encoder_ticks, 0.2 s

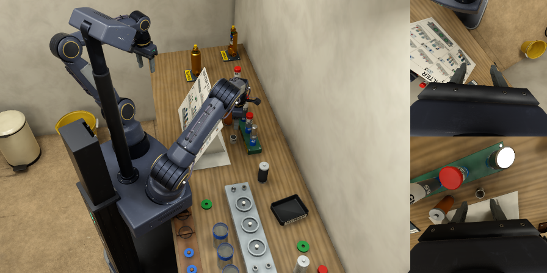R joints -21 59 3 74 -23 58 -104, 537 1 130, -2 1 -100, -62 -78 0, 52. L joints 19 -20 14 111 -15 87 16, 264 302 394, 0 0 -100, -35 94 0, 56. Torso joints 573. Base. Camera -315 -980 1416, 39 56 -73, 81 -58 -2
1812,2720,2078,2891,1781,2703,860,52,2268,1822,2212,3308,1878,3033,2225,56,573,0,0,2048

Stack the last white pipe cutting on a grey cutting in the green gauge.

1821,2742,2089,2918,1742,2660,791,52,2268,1822,2212,3308,1878,3033,2225,56,573,0,0,2048
